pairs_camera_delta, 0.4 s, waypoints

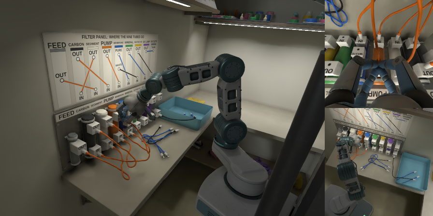R -184 43 911, -61 54 58, -79 -32 -53, 4, tips 0 -15 154, 14 0 155, 0 8 152, -8 0 152. Base. Camera 1472, 8 -91 -40

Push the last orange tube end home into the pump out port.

position x=-3 y=-4 z=+1 rotation rx=+9.0 ry=-5.7 rz=+14.6 grip=-4 thumb thumb_x=+0 thumb_y=+30 thumb_z=-23 index index_x=-43 index_y=+0 index_z=-41 middle middle_x=+0 middle_y=-37 middle_z=-36 ring ring_x=+36 ring_y=+0 ring_z=-35 | base forward=+0 left=+0 turn_left=+0.0
